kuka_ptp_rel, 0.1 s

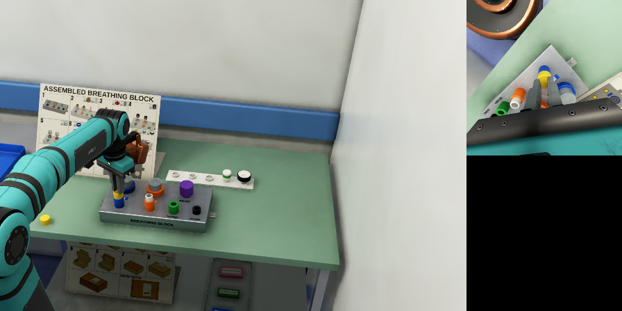R joints 20 -16 120 0 76 25, 459 -145 913, 0 0 -100, 71 70 0, 13. Base. Camera -713 -251 1845, 80 -17 -57, -16 -98 5

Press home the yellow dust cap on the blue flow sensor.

PTP_REL {A1 -0.12, A2 -0.23, A3 -1.04, A4 0.00, A5 1.27, A6 0.11}
